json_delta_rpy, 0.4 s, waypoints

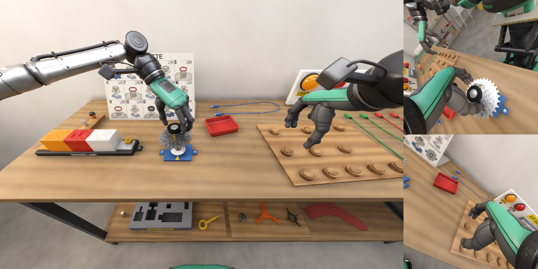R 412 -244 1053, 0 -1 -100, 100 0 0, 60, tips 15 9 124, 24 84 125, 6 85 125, -10 40 66, -22 39 59. L 490 86 1013, -1 0 -100, 49 87 0, 61, tips 15 -9 124, 24 -85 125, 6 -85 125, -10 -41 66, -22 -39 60. Base. Head 0 33. Camera 157 0 1275, 74 0 -67, 0 -100 0

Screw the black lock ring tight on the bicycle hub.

{"right": {"position": {"x": -0.4, "y": -0.1, "z": -0.4}, "thumb": {"thumb_x": 0.1, "thumb_y": 0.3, "thumb_z": 0.0}, "index": {"index_x": -0.1, "index_y": -0.1, "index_z": 0.0}, "middle": {"middle_x": 0.0, "middle_y": -0.4, "middle_z": 0.1}, "ring": {"ring_x": 0.0, "ring_y": 0.0, "ring_z": 0.1}, "little": {"little_x": 0.3, "little_y": 0.1, "little_z": -0.7}}, "left": {"position": {"x": -0.4, "y": -1.3, "z": -1.0}, "rotation": {"roll": 0.1, "pitch": -0.3, "yaw": 48.5}, "thumb": {"thumb_x": -0.1, "thumb_y": -0.3, "thumb_z": 0.0}, "index": {"index_x": 0.0, "index_y": 0.1, "index_z": 0.0}, "middle": {"middle_x": -0.2, "middle_y": -0.3, "middle_z": 0.3}, "ring": {"ring_x": 0.0, "ring_y": 0.0, "ring_z": 0.1}, "little": {"little_x": 0.2, "little_y": 0.0, "little_z": 0.1}}, "base": {"forward": -0.1, "left": -0.2, "turn_left": 0.0}}
